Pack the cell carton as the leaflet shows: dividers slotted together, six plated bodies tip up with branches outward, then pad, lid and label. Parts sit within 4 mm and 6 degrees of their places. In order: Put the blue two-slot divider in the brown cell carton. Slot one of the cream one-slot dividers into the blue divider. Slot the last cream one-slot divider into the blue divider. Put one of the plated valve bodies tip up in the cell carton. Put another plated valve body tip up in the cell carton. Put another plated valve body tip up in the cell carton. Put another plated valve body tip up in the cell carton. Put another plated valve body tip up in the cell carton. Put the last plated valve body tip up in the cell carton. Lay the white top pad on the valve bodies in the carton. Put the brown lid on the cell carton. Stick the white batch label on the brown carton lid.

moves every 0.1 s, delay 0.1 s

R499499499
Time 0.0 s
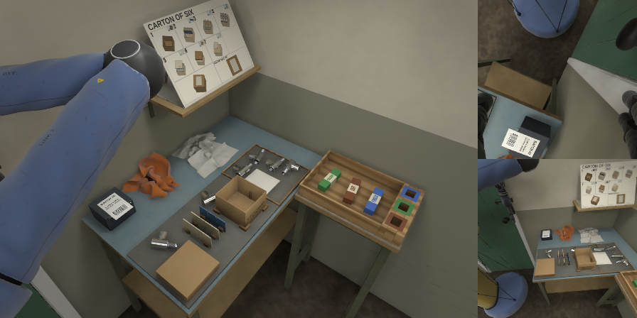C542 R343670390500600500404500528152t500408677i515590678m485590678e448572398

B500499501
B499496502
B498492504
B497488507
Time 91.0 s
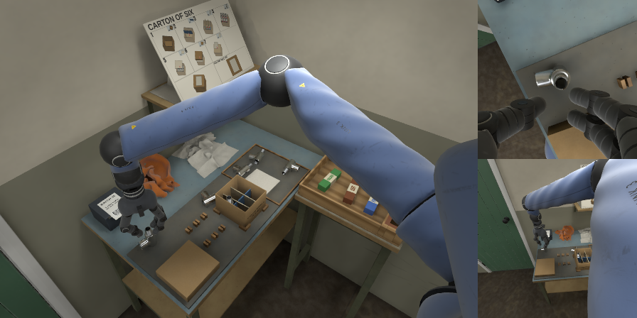C542 R426714407500600500590500544027t500475676i515524678m485524678e526589419

R495509509500502500500
R498510501
R500508498
R500505498
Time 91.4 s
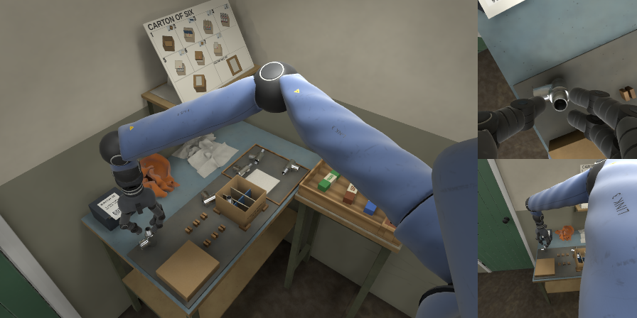C542 R423719411501600500591500541027t500475676i515524678m485524678e524593418

R500503499
hold
hold
Rt500504500i500496500m500496500
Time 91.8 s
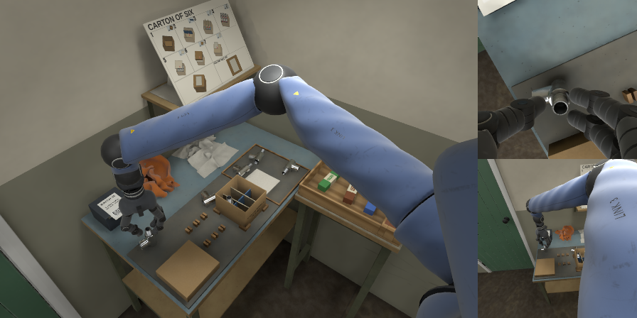C542 R423720411500600500591500541027t500475676i515524678m485524678e524594418

Rt500510500i500495500m500490500
Rt500507500i500495500m500495500
Rt500505500i500495500m500494500
Rt500503500i500495500m500496500
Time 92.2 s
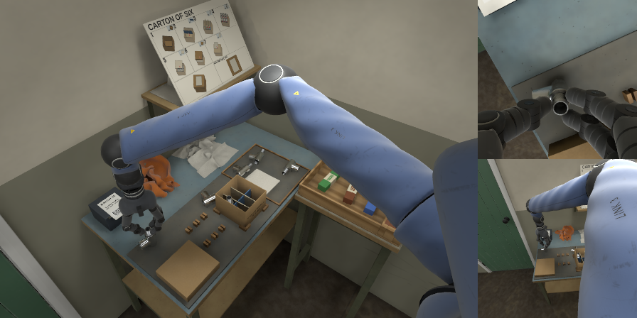C542 R423720411500600500591500541013t500482677i515518678m485517678e524593418

Rt500502499i500498499m500498499
Rt500506497i500496498m500495498
Rt500510496i500494497m500493497
Rm500493497
Ri500494498m500493497
Rm500492497
hold
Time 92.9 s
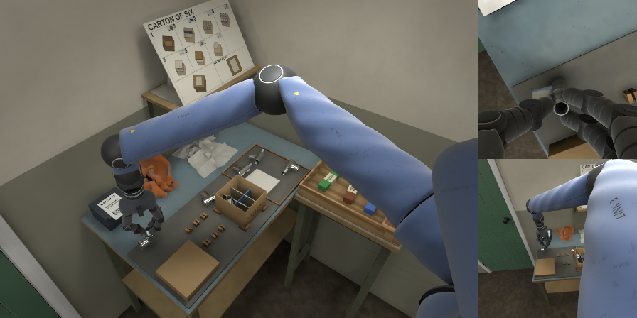C542 R423720411500600500591500541008t500485676i515516677m485515678e524594418

hold
hold
hold
R500497498
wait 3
R500491499
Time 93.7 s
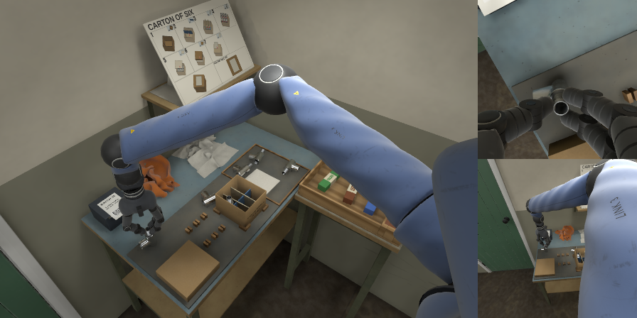C542 R423720411500600500591500541008t500485676i515516677m485515678e524593418

R501482500500501500500
R507468503500504500500t500511496i500493498m500492497
R515457508500507500500t500512495i500492497m500491496
R525457514500512500500t500513494i500491497m500490496e526474510
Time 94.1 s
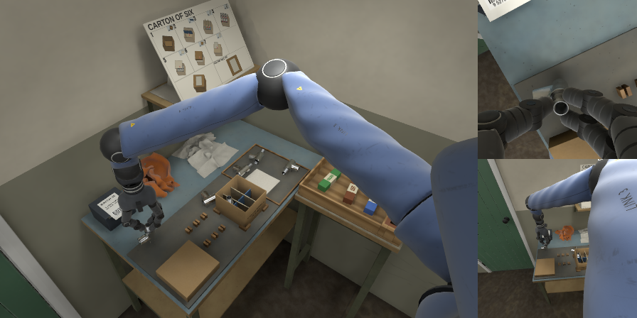C542 R424713412500600500592500539008t500485676i515516677m485515678e527589419

R532464519500516499500e528468508
R536471523500518499500e532475510
R538477524500519499500e536488513
R540481525500519499500e538492513
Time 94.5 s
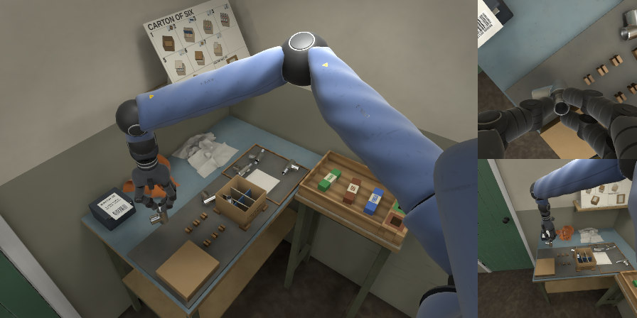C542 R438697421500600501599500517007t500485676i515516678m485515678e541576424

R541484525499520500500e536483509
R541486525499521500500e537484508
R542488525500521499500
R543491525500520499500
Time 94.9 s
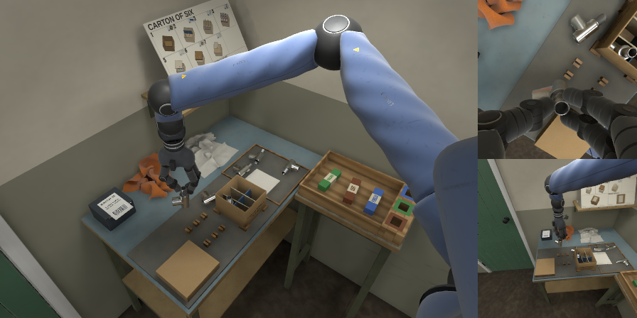C542 R458690434500600500598500482007t500485676i515516678m485515678e565569430

R543492527500521499500
R542494526500521499500
R542496526500521500500e537504506
R542498526500521500500
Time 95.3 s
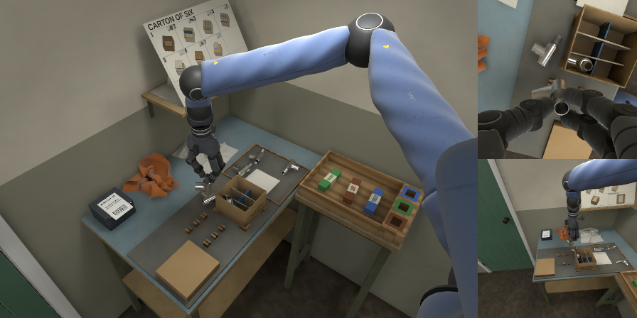C542 R478688447500600500587500451007t500485676i515516678m485515678e584571434

R542499525500520499500
R543503525500520499500
R540506525501520499500
R530509518501515499500e522510502
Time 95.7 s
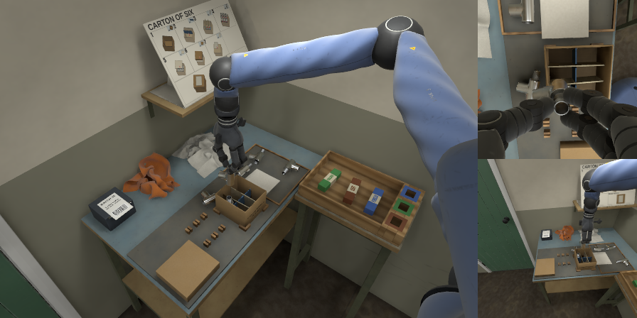C542 R494689457500600499570500429007t500485676i515516678m485515678e597574436

R519510511500510499500e511509502
R509506504e506505501
R502500500501501500500
R499497498
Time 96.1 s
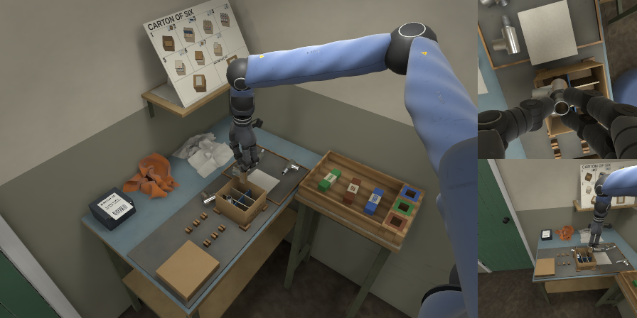C542 R504694464500600499557499418007t500485676i515516678m485515678e604576436

hold
hold
hold
R500501498499501500500
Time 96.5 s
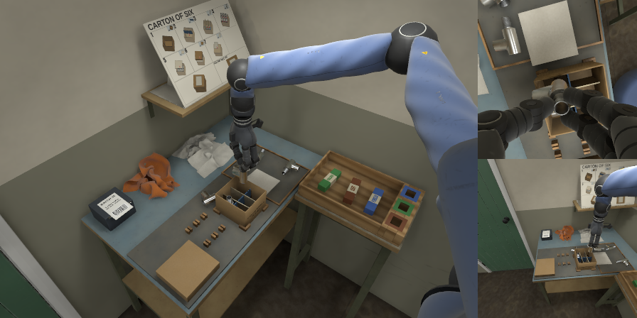C542 R504694464500600500557500418007t500485676i515516678m485515678e604576436

R499504497498502500500
R499510497499502500500
R500515498
R500518499
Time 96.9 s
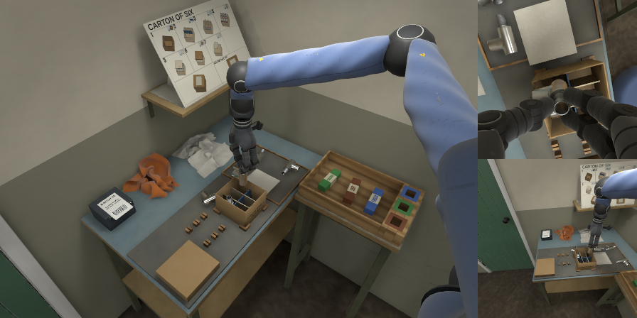C542 R504697463500600498555498417007t500485676i515516678m485515678e604579437

R500519499500500500500
R500521498
R500521498
R500523498
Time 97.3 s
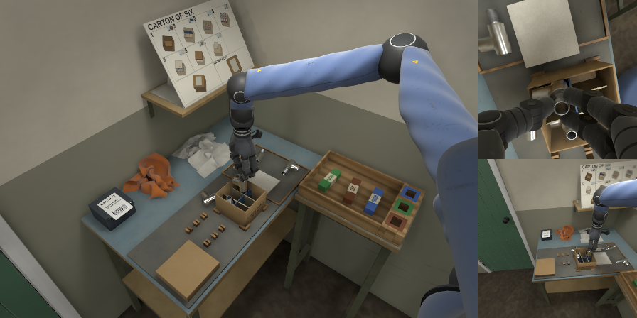C542 R504708463501600498555498417007t500485676i515516678m485515678e602586438

R500523498e493513502
R500518498
R500510499
R501506499
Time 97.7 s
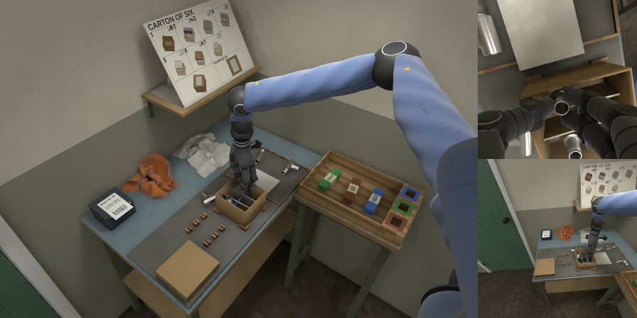C542 R504718463501600498555498417007t500485676i515516678m485515678e600590439

R500504499
hold
R500500498
hold
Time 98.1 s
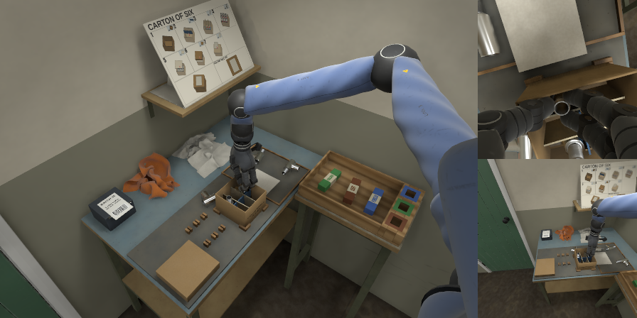C542 R504719463500600498555498417007t500486676i515516678m485515678e600590439

hold
R500501498t500506498i500495498m500495498
Rt500499500i500499500m500499500
Rt500498500i500502500m500501500
R500500498t500498500i500503500m500503500
hold
Rt500499500
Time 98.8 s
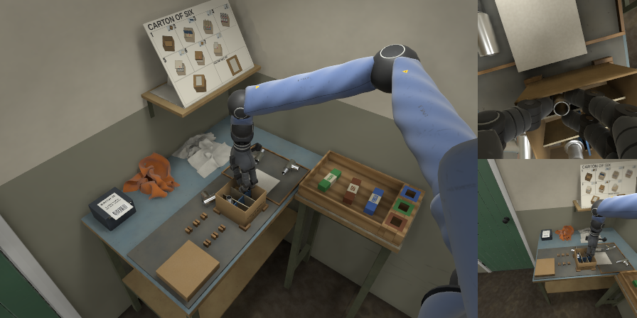C542 R504720463500600498555498417012t500483676i515518678m485517678e600591439

hold
hold
R500490499
R500480499
R500470500t500499500i500499500
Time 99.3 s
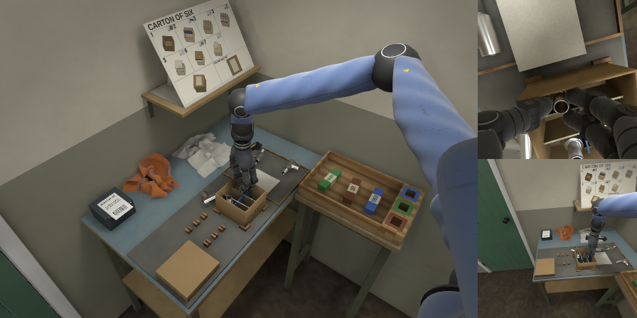C542 R504717463500600498555498417014t500482676i515519678m485518678e601590439

R501464504500499500500
R504463515499495500500t500498500e501482497
R507466526499492500500i500500501m500501500e499482497
R510473536499490501500
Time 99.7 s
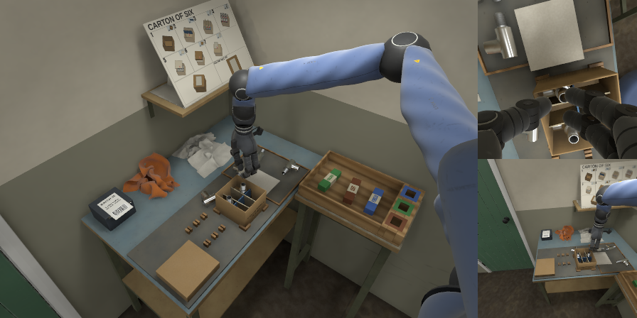C542 R505703469500600497559498420015t500481676i515518678m485518678e603583437

R511482542499488501500t500495500i500505500m500505500
R512491544499488501500t500486501i500513500m500513501
R512496545499487501500t500479501i500521500m500521501
R513502545500487501500t500477500i500523500m500523500
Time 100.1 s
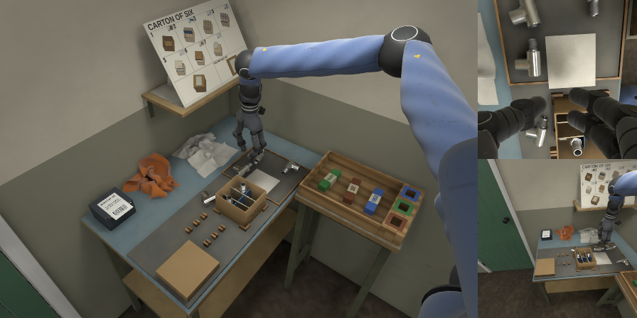C542 R510697488499600494573497432032t500472677i515526678m485526678e602579437

R512506544500488501500
R512513542500488501500e469514502
R511519540500488501500e466517501
R510525536501490500500
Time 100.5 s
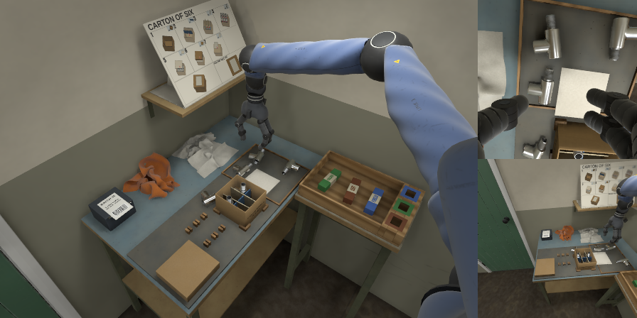C542 R516701508498600492585497447071t500453676i515545678m485546678e592582437

R509531531501491500500
R506537524501493500500e464543500
R505540516501495500500e469548499
R503536508501497500500e476542500
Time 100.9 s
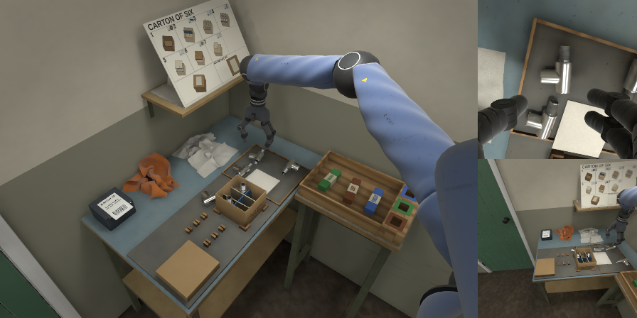C542 R519719522499599490591497459072t500452676i515546678m485546678e575599437

R501526502
R501513498
hold
R501499497
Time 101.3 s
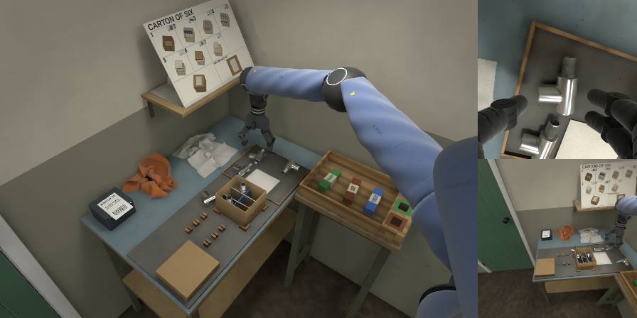C542 R520726524499600491592497460072t500452676i515546678m485546678e573604437

hold
hold
hold
hold
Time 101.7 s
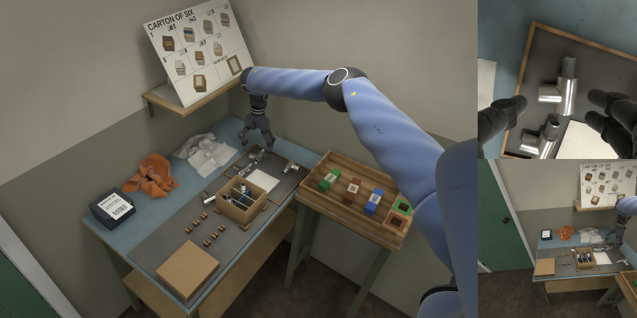C542 R520727524499600491592498460072t500452676i515546678m485546678e573605437

R501498496
hold
hold
R500499498
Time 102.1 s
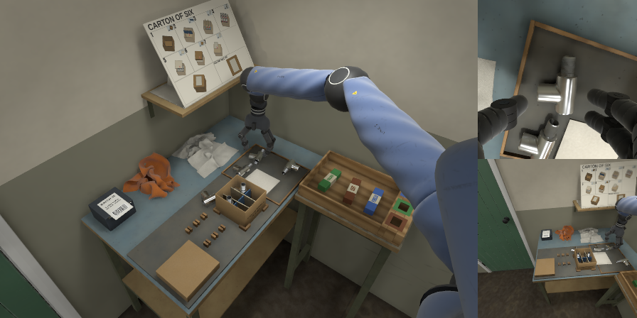C542 R520727523499600491592498460072t500452676i515546678m485546678e574604437

hold
R500502498
R501507498
R501513498500499501500
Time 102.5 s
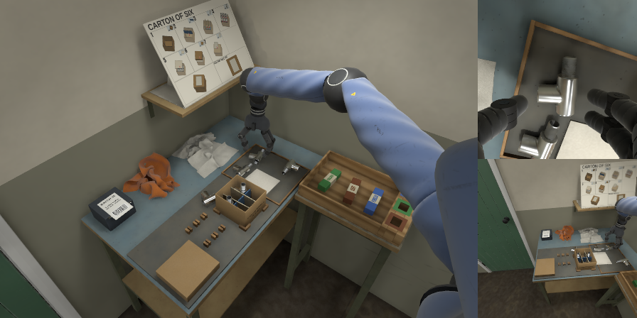C542 R520729523499600491592497460072t500452676i515546678m485546678e573606437

R501517498
R501516498
R500512498
R500507498e486522496
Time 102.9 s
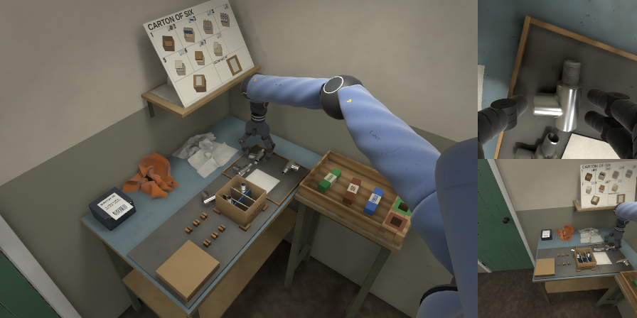C542 R520736523498600491592498461072t500452676i515546678m485546678e572610437

R500504497e487521497
R501503496
hold
hold
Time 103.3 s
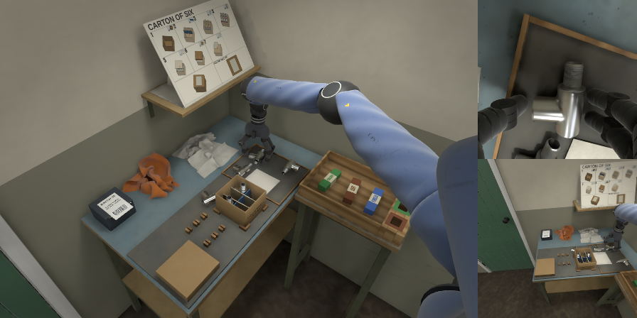C542 R520737524498600491592498461071t500452676i515546678m485546678e570614437

Rt500508500i500492500m500492500
Rt500512500i500488500m500488500
Rt500512500m500488500
Rt500512500i500488500m500493500
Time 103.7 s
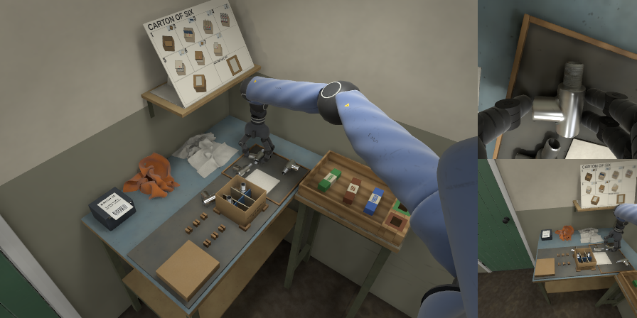C542 R520737524498600491592498461056t500460677i515541678m485538678e570614437

Rt500512500i500488500m500502500
Rt500499500i500488500
Rt500507498i500494498m500492498
R501499497t500515495i500487496m500485497
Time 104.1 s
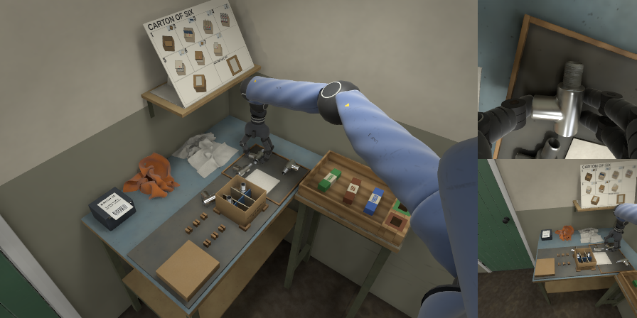C542 R520737524498600491592498461053t500462677i515538679m485538678e570614437

R500495498t500523493i500483495m500481496
R500481495500502500500i500483496
R499460491500506500500i500482496
R498449485500511500500t500521494m500482496
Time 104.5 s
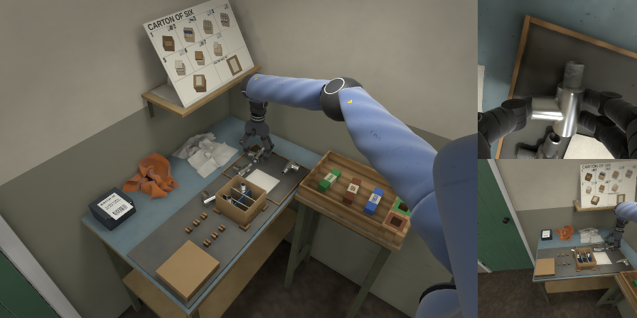C542 R519730523498600491590498457049t500465676i515537678m485536678e576608438

R497449478500517500500
R495455471499523500500
R493460466499529500500
R491466463499532500500
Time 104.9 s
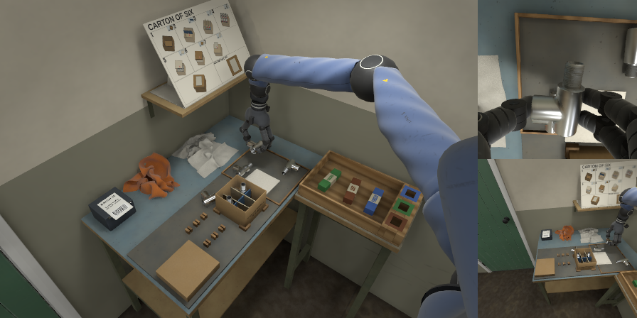C542 R517710511495600493570499429049t500465676i515537678m485536678e595596439

R490471461499533500500
R490476460498534500500
R490480460498534500500e519501499
R490484460499534500500e516502499
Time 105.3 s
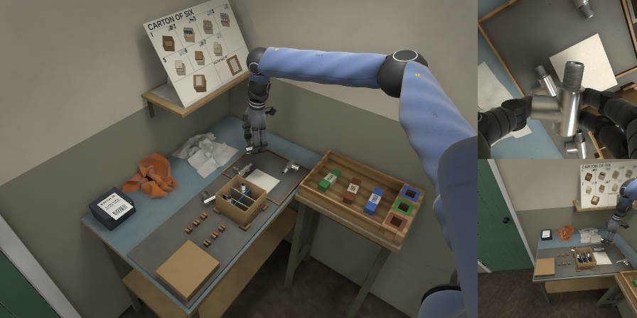C542 R513700497492600496532499405049t500465676i515537678m485536678e607594439

R489486460499534500500e513504499
R490488461499533500500e511505499
R490490460499533500500e509504499
R490492460499533500500e504505500
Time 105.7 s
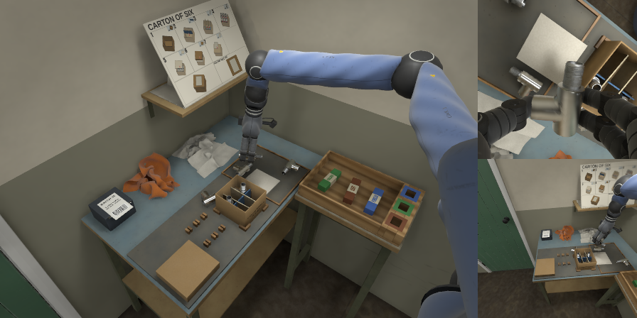C542 R509695477491600502474499404049t500465676i515537678m485536678e617595438

R489493461499534500500e499507501
R489494461498534500500e493503501
R489497462495533496500e479486501
R489498464491531492500e464473501
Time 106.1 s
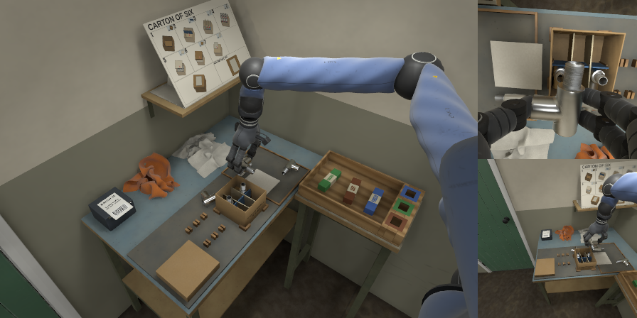C542 R505693463493600504433498425049t500465676i515537678m485536678e616595438

R489497466486530490500e458468499
R490499468483530490500e460471497
R491501469482530492500e470480497
R492502470481530494500e481487498
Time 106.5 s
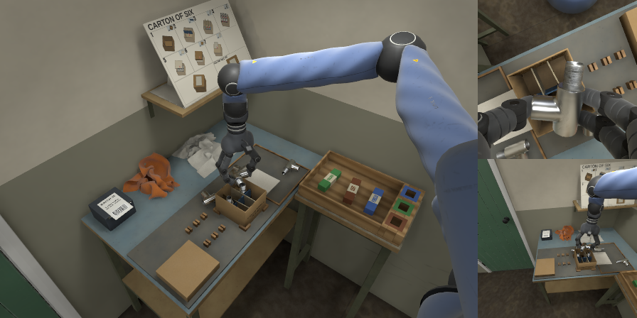C542 R500694446505598480405498470049t500465676i515537678m485536678e598580437

R494504469480530497500e498503501
R493506468480530499500e516524504
R494509468480529502500e533541505
R494511468480529504500e548551504
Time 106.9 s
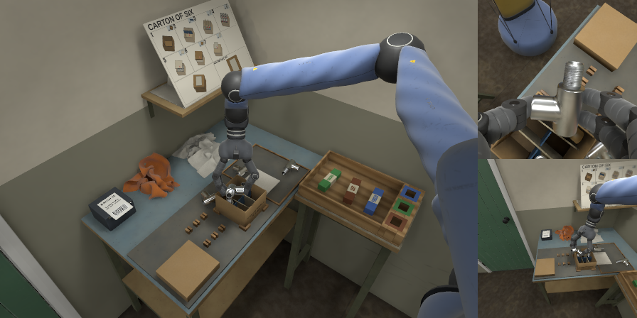C542 R497697433495589455401500510049t500465676i515537678m485536678e600583438

R495512470481529506500e556552499
R495513471483527508500
R496514472485525509500
R497516474487523510500
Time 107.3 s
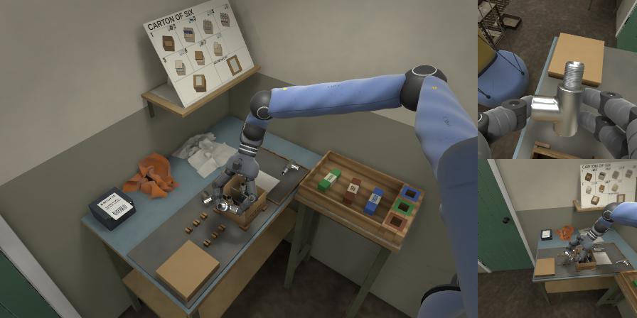C542 R494703419467574442413500550049t500465676i515537678m485536678e623604437

R496516475488522511500
R497519476489522511500
R497522477491521511500
R497525478492520512500e541533478
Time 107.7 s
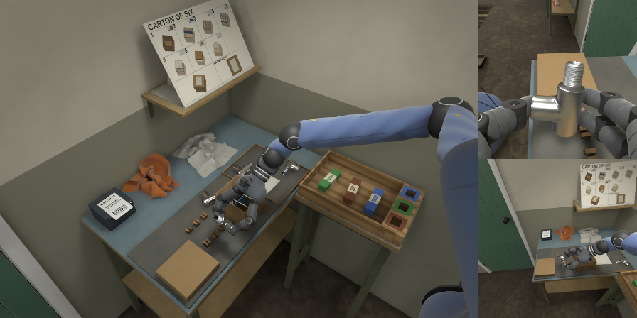C542 R491711408439558446434501575049t500465676i515537678m485536678e645624431

R498532479494519511500e531532480
R499539481495517510500e522534482
R499537486496512508500
R500531493499507505500
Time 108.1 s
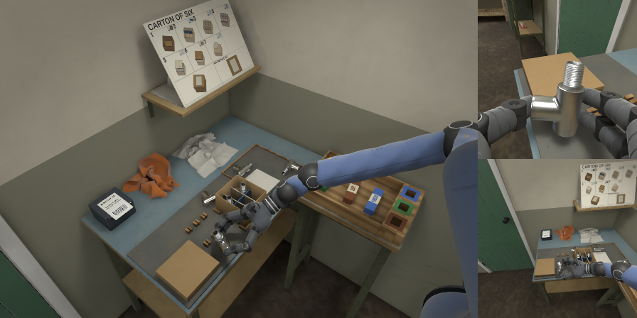C542 R489726400420544459455501589049t500465676i515537678m485536678e657638423

R501519497500503503500
hold
hold
hold
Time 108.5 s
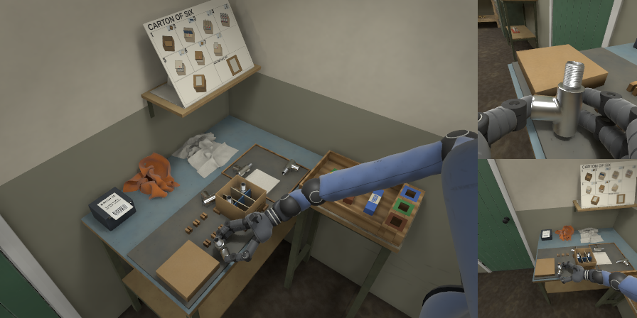C542 R489732399417541462458501591049t500465676i515537678m485536678e658644421

R500499499
hold
hold
R499498500
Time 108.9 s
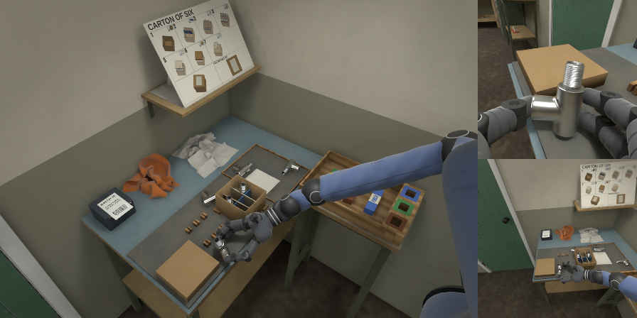C542 R490733399417541462458500591049t500465676i515537678m485536678e658644421

hold
hold
R500499499t500519495i500483496
R500500499t500515497i500486497m500485497
R500502499t500513497i500488497m500487497
